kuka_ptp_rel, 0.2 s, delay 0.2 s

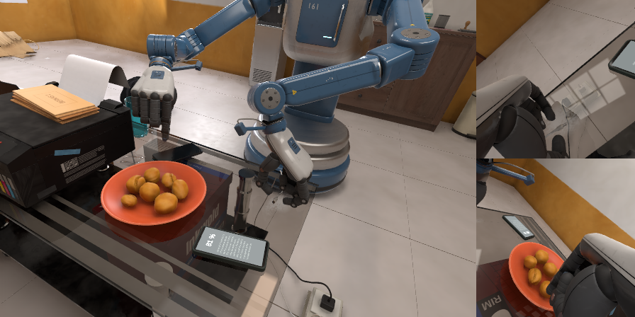R joints 43 39 -41 87 57 -47 -4, 891 -234 112, 23 14 -96, 82 50 28, 0, tips 29 63 114, 25 68 177, 9 62 106, -14 57 94, -31 55 85. L joints 74 13 -94 59 60 -95 136, 849 116 5, -1 -15 -99, -8 -99 15, 16, tips 24 -41 155, 24 -96 156, 9 -62 105, -14 -56 93, -30 -55 84. Torso joints 22. Camera 1420 233 474, -78 -33 -53, -44 89 9

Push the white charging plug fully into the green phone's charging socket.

L: PTP_REL {A1 -0.09, A2 -0.48, A3 0.09, A4 -0.35, A5 -0.08, A6 -0.09, A7 0.10}
L: GRIP(14.0)
